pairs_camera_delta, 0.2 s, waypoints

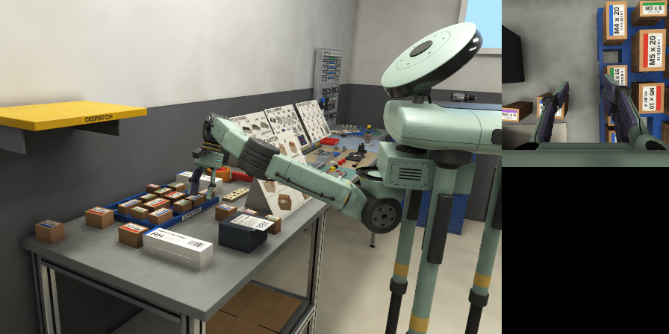R -173 89 1380, -22 97 -3, -85 -18 50, 56. Base. Camera 553, 4 -96 -26

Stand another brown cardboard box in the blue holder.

position x=+43 y=+5 z=-15 rotation rx=+7.8 ry=+3.3 rz=-4.6 | base forward=+0 left=+0 turn_left=+0.0
